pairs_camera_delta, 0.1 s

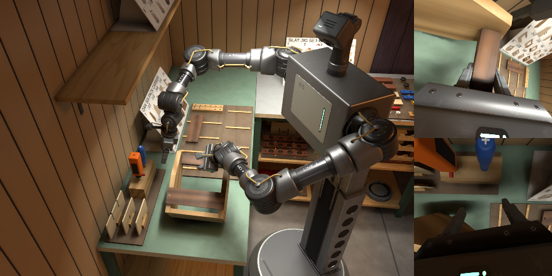R -194 70 1614, -24 72 65, -11 -68 72, 82. L -27 104 1572, -50 22 84, 13 -94 33, 42. Base. Camera 1264, -3 -76 -65

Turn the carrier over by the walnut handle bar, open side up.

R: position x=+35 y=-29 z=+44 rotation rx=+1.8 ry=-5.7 rz=-8.0 | L: position x=-11 y=-16 z=-26 rotation rx=+9.2 ry=-2.6 rz=-3.1 grip=-10 | base forward=+0 left=+0 turn_left=+0.0
